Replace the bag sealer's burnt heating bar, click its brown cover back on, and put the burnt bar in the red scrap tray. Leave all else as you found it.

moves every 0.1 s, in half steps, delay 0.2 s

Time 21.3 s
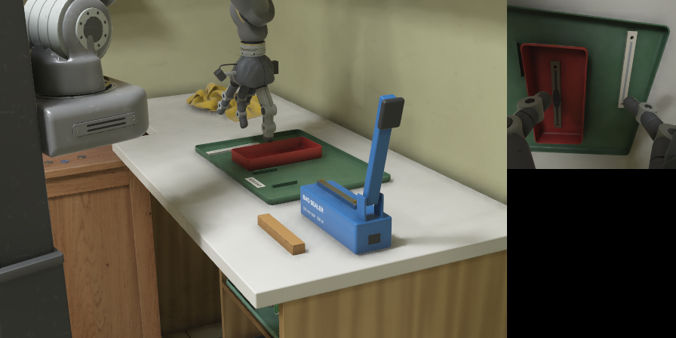C519 R495629714498600503453496588097t500433676i530625657m500553678r470625657e467492646

R471502522t500510500m500488487
R471504522503498501500t500510500m500488484
R473504521503498501500t500510500m500489489
R473506521503498501500t500509498m500489494
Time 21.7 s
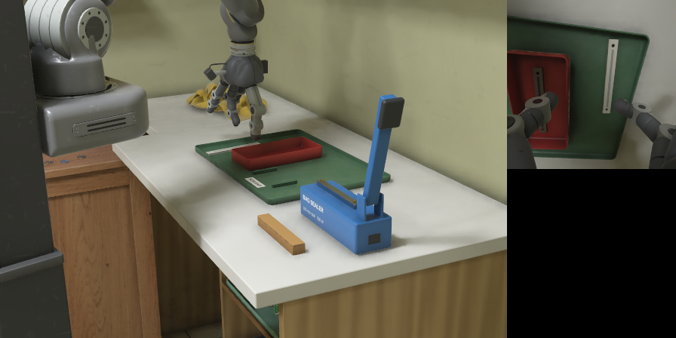C519 R489630719498600504452495588071t500443676i530625657m500537666r470625657e464493649

R476512519t500511491m500491498
R480518517t500512487m500494499
R489512509t500513484m500497500
Rt500512488
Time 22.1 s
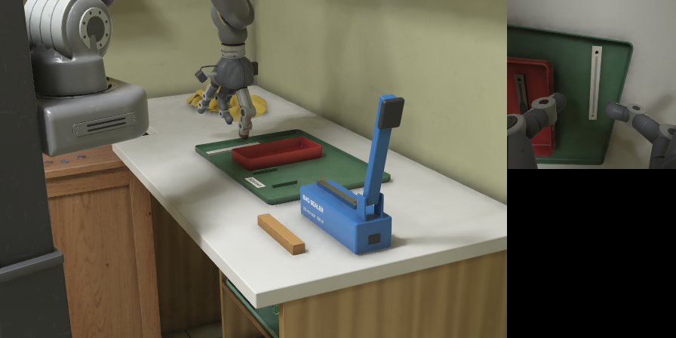C519 R484632723497600505451494587047t500456670i530625657m500526660r470625657e462495651

Rt500509493
Rt500507498
Rt500505500
Rt500494504i500499501m500498499r500499501
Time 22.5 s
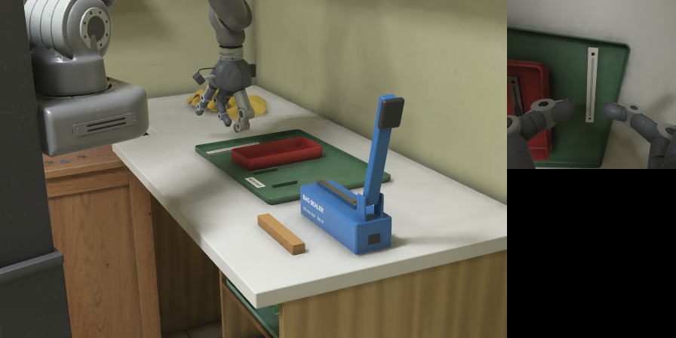C519 R483633723497600505451494587033t500469657i530625657m500525660r470625657e462495652

R500510500501500502500t500503501i500499500m500500499r500500501
R501532502504500502500t500503500m500501500
R500548504505500504500m500501500
R500550504505500504500i500501499
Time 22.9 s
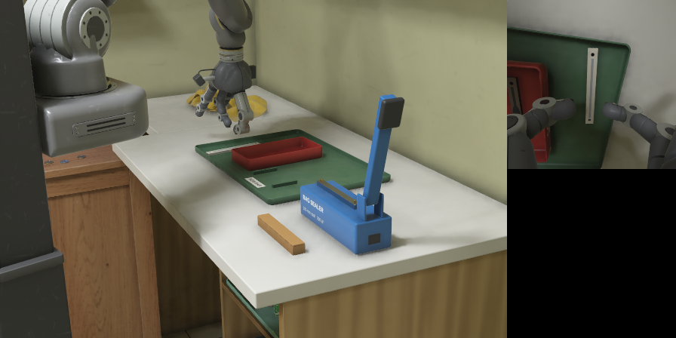C519 R483636723496600507451493587032t500470659i530623658m500525659r470625657e464497652

R502542503i500501500r500501499
R501534502
R500522500502500499500t500507500m500493501
R499512498t500512500m500489501r500501499
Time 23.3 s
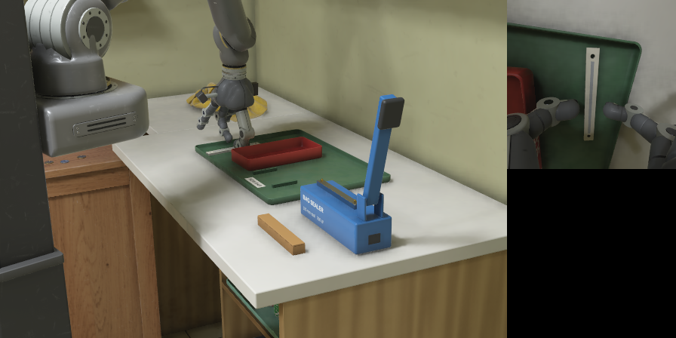C519 R483646724495599508451490587029t500473658i530625656m500525660r470624658e467504655

Rm500489500
Rt500500499m500498498
Rt500501499i500497503m500495497r500498501
Ri500495505m500497498r500496503
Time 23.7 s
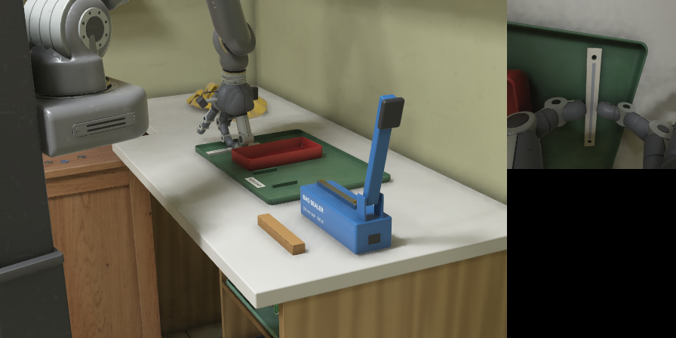C519 R483647724495599509451490587011t500482658i530625657m500516660r470623659e467505655

Ri500493506m500496499r500496504
Rt500501500i500494505r500498501
Rt500502500i500496503m500497499
Ri500497502r500499500
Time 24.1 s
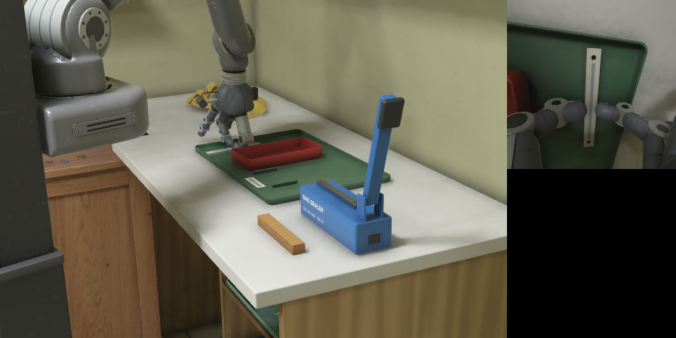C519 R483647724495599509451490587010t500482657i530618662m500515659r470616664e467505655

Rm500496499r500495503
R500496500i500497502r500495504
R500482500i500496503
R501462497t500503499i500495503m500495498r500497502
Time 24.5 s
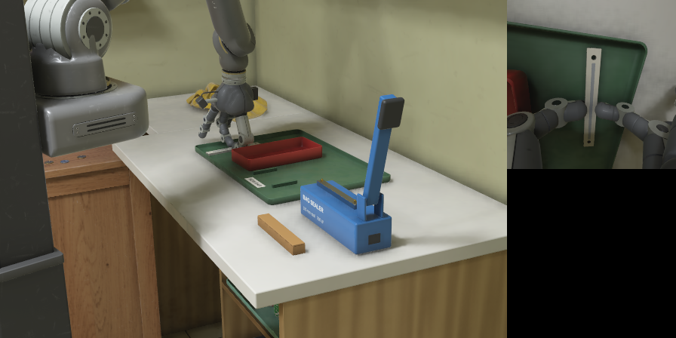C519 R483647724495599509451490587009t500482657i530615665m500514659r470613666e467504655

R505442492t500504498i500495503r500497502
R512438474500506500500t500505498i500495503m500494497r500496502
R523452445500520500500i500494504m500493497r500495503
R534468420500532500500t500506497i500492504m500492496r500494504
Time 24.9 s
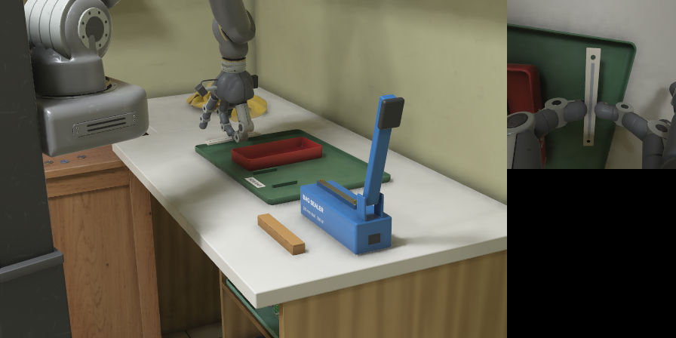C519 R484636722495599509453490588009t500482658i530609669m500514660r470609669e466496650

R539476409499536503500i500493504m500491495r500492504e499450456
R541480408499536503500t500506497i500494503m500490495r500493504e501456455
R538482408500536500500i500494503e502458452
R539482405497536499500i500494503r500495502
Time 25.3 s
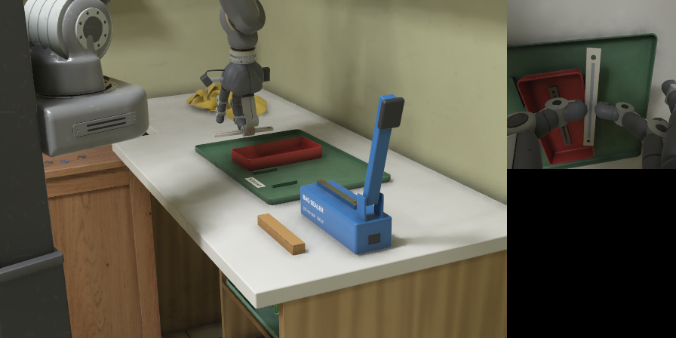C519 R492630703497599511477489597009t500482658i530601673m500514660r470601673e466484640

R540480404498536501500
R540482406498536501500
R540484406498536501500
R538486408500536500500r500499501
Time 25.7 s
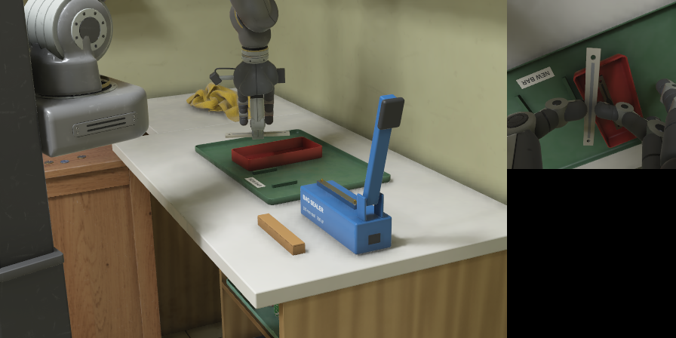C519 R501626682500599511505489599009t500482658i530596676m500514660r470596676e467476629

R540488406499536498500
R540490406498536501500
R540494406498536501500
R540498404498536501500
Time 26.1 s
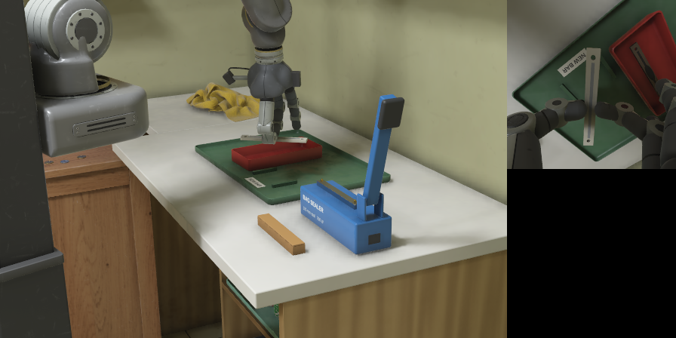C519 R510623661503599511532489594009t500482658i530596676m500514660r470595676e468471618

R539500405500536500500
R541500405499536498500
R541500405497536499500
R540500406498536501500
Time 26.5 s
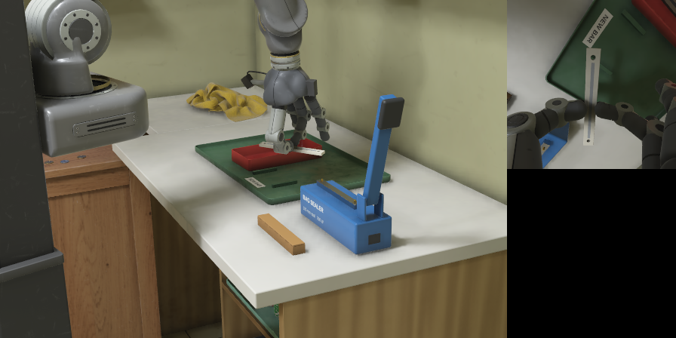C519 R519623640506599509557489581009t500482658i530596676m500514660r470595676e470469610

R540500406500536500500
R540500404500536500500
R540500404498536501500
R539500409497536499500
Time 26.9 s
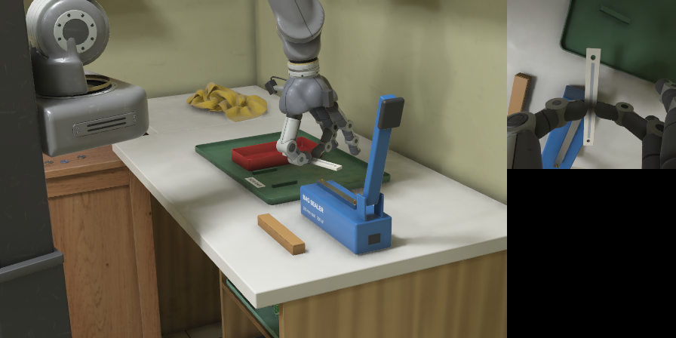C519 R528623619508599507578489562009t500482658i530596676m500514660r470595676e474469602

R536500416499534498500
R528506434500526500500
R516518460500514500500
R507520484499506498500
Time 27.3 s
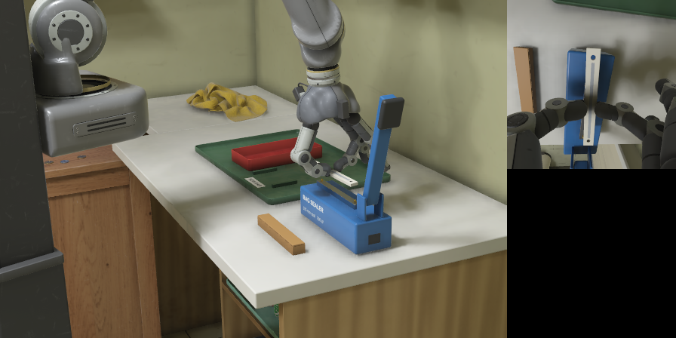C519 R536624599509599505591490540009t500482658i530596676m500514660r470595676e478470596

hold
hold
R500500500
hold
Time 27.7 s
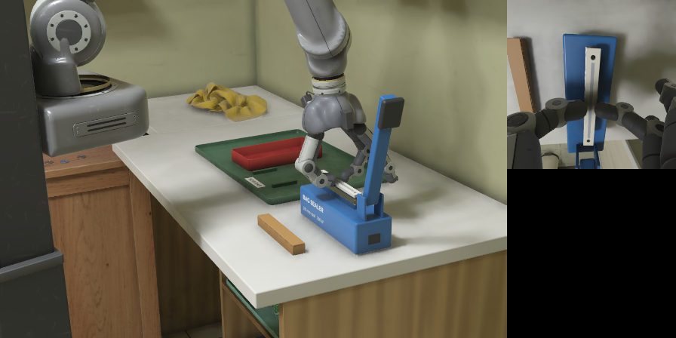C519 R536626598510599504592489539009t500482658i530596676m500514660r470595676e480472595

R500504500
R500508500
R500512500
R500512500
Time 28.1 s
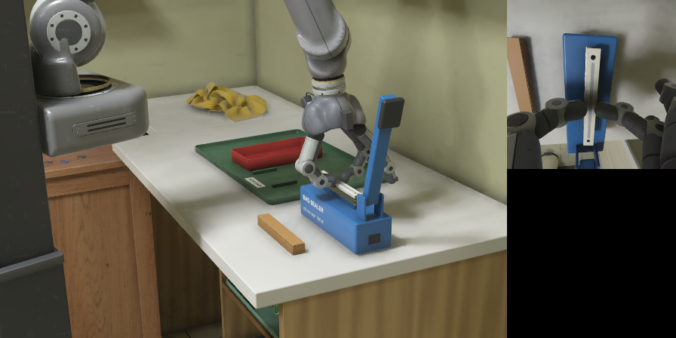C519 R537627598510599504592489539009t500482658i530596676m500514660r470595676e481472595

R500510500
hold
Rt500504498m500495497
R500500500t500501500m500499500
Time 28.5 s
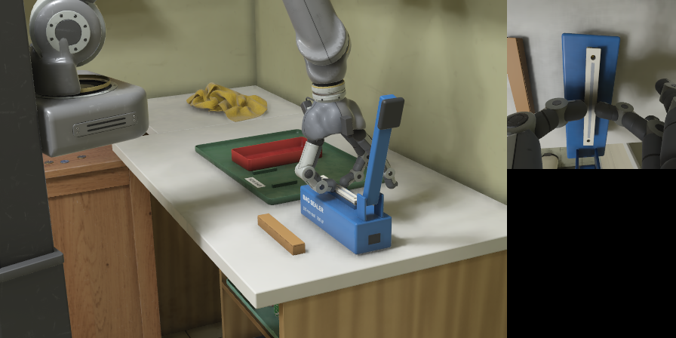C519 R537629598510599504592489539009t500482658i530596676m500514660r470595676e483473595

Rt500499500m500501500
Rt500497500m500503500
Rt500495500m500505500
Rt500494500i500510495m500507500r500510495
Ri500518490m500506500r500517491
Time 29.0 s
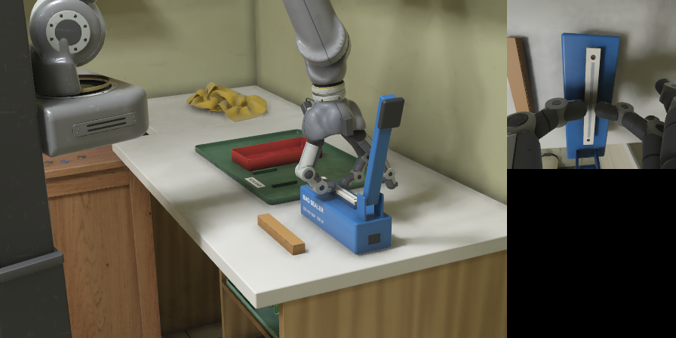C519 R537629598510599504592489539011t500481658i530596676m500515660r470595676e483473595

Ri500520488r500519489
Ri500516489r500516489
R500492500i500513490r500512491
R500476500i500509493r500511491
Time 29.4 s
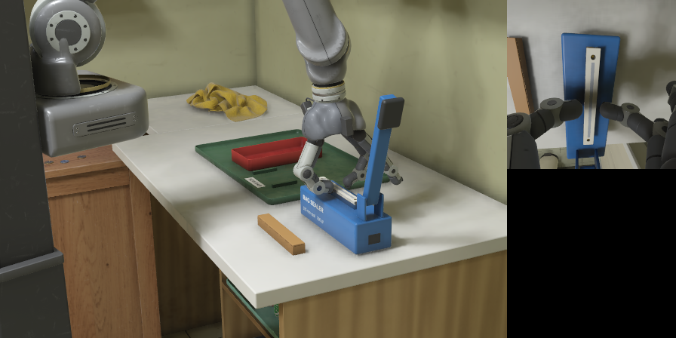C519 R537629598510599504592489539022t500476658i530613666m500522660r470611668e483473595

R500464500499500503500i500506495
R499462498496500509500
R500466500495500515500i500501499e486496527
R500476500495500515500r500501499
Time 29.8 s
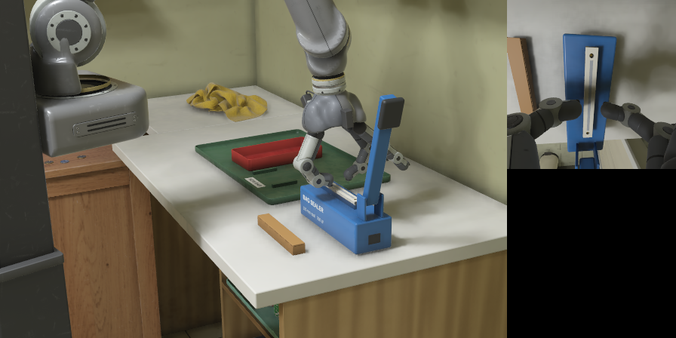C519 R536623598509600504592491539023t500475658i530623658m500522660r470623658e478470596

R500484500496500509500
R500492500
hold
hold
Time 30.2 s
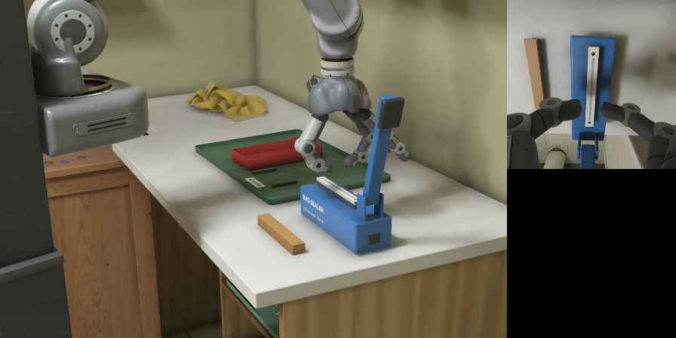C519 R536618598500600501592499539024t500475658i530624657m500522660r470624657e477470599

hold
Rt500494506i500496503m500507506r500496503
Rt500477517i500486511m500526517r500486511
Rt500452521i500475517m500551520r500475517
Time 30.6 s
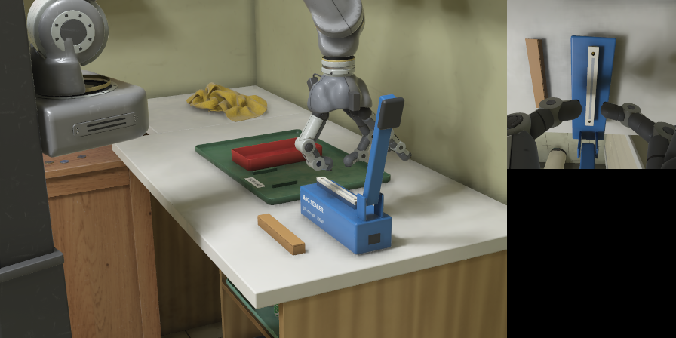C519 R536618598500600500592500539025t500475659i530624658m500523661r470624658e477470600

Rt500441513i500471517m500559512r500471517
Ri500477512r500477512
hold
Rt500487496m500508498
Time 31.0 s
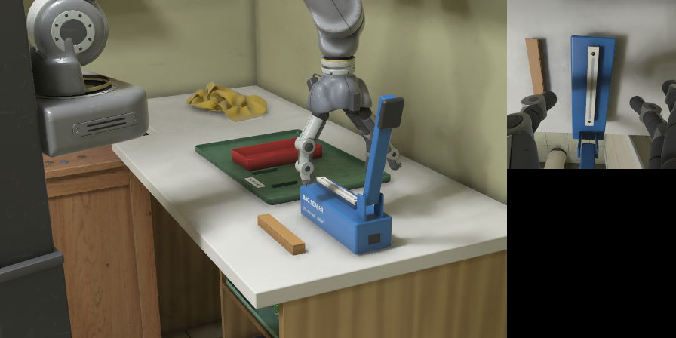C519 R536618598500600500592500539138t500421679i530595676m500582680r470595676e477470600

hold
R499500498t500500498i500496500m500499499r500496500
R483500491t500509499i500488500m500489499r500488500
R465502484t500512500i500488500r500488500
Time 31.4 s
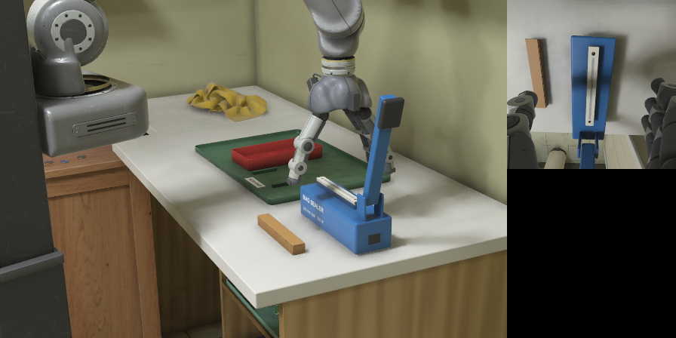C519 R536618598500600500592500539152t500410676i530590678m500589678r470590678e477470599

R454502481t500511500i500489500m500489500r500488500
R451502480t500508500i500489500m500489500r500488500
R450502479t500506500i500489500m500488500r500488500
R450502479t500505500i500489500m500489500r500488500
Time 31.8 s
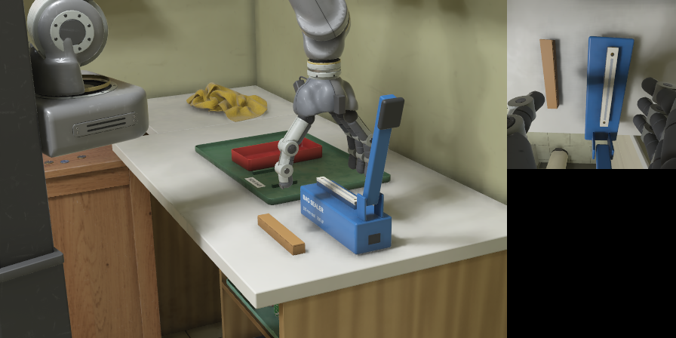C519 R527619594500600501592499539129t500423676i530575678m500575678r470574678e473467597

R448504480t500506500i500489500m500489500r500488500
R448506480t500507500i500488500m500488500r500488500
R455514480t500508499i500488500m500488500r500488500
R463524485t500509499i500488500m500488500r500488500
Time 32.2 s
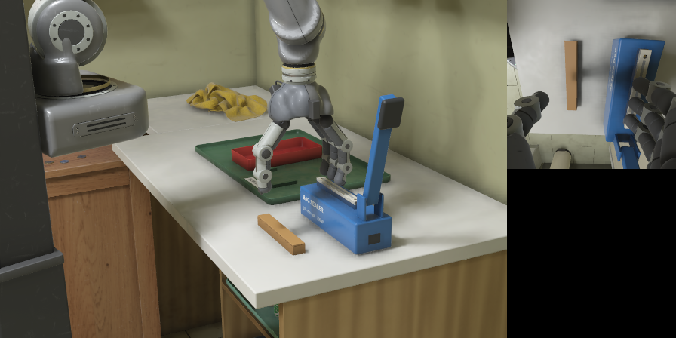C519 R516620590501600501592499539109t500429677i530561678m500561678r470560678e469464593

R473530490t500510499i500488500m500488500r500488500
R484534493t500510500i500488500m500488500r500488500
R491536496t500511500i500488500m500488500r500488500
R493538497t500511500i500488500m500488500r500488500
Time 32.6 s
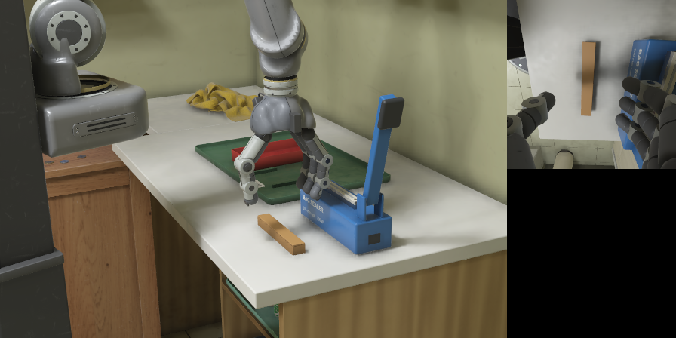C519 R510626587500600500592500539085t500439676i530547678m500547678r470546678e472466592

R496536498t500511500i500488500m500488500r500488500
R497532499t500512500i500489500m500489500r500495500
R499518498t500512500i500494500m500495500r500495500
R500506500t500512500i500496500m500496500r500497500
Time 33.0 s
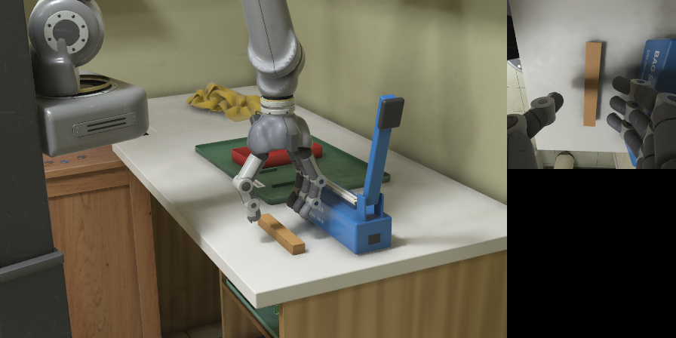C519 R508635587500600500592500539056t500452676i530532678m500532678r470533678e480470590

Rt500512500
Rt500501500m500499500r500499500
Rt500503499i500497499m500497499r500497499
Rt500505500i500500499m500499500r500499500
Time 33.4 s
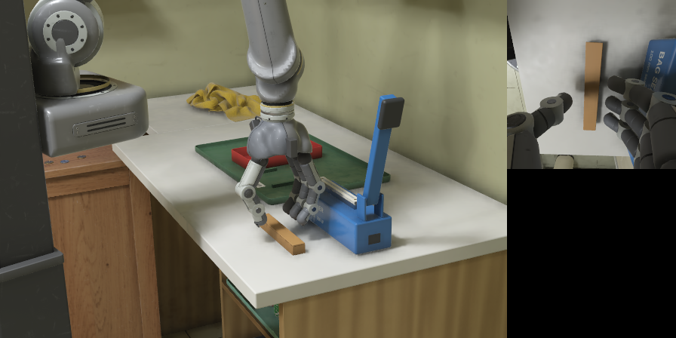C519 R509635587500600500592500539044t500462676i530530678m500530678r470530678e481471590

R500504500t500505500i500501500m500501500
R503518501t500504500i500501500m500501500
R504530502498500501500i500499500m500499500r500499500
R503530501t500508498i500495499m500495499r500496499
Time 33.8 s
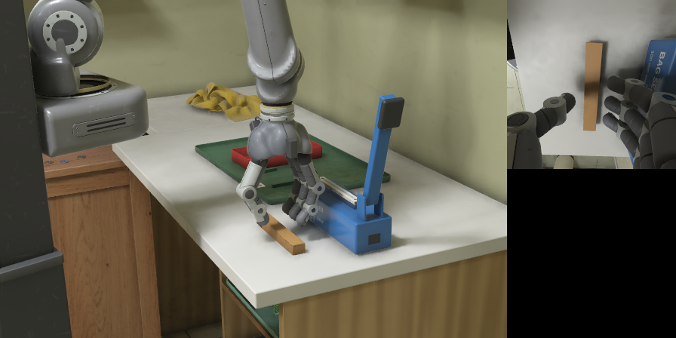C519 R509637587500600500592500539041t500466676i530529678m500529678r470529678e482472590

R500524500t500505500i500496500m500495500r500495500
R499512498i500496500m500496500
R500504500t500503501i500497501m500496501r500496501
Rt500504500i500496500m500496500r500496500
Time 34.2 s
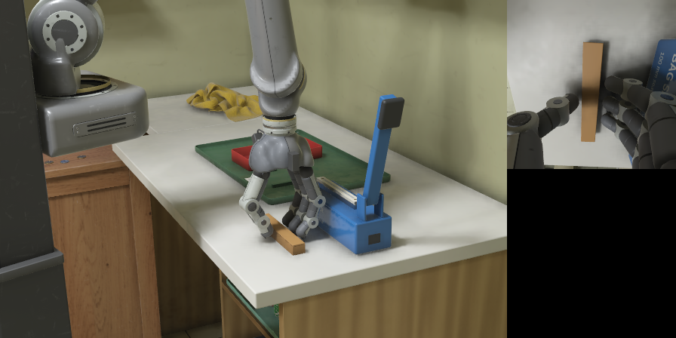C519 R509642587500600500592500539031t500471675i530526677m500525678r470525678e487476590

Rt500504500i500496500m500495500r500495500
Rt500504500i500495500m500495500r500494500
Rt500504500i500496500m500495500r500495500
Rt500501500i500496500m500495500r500495500
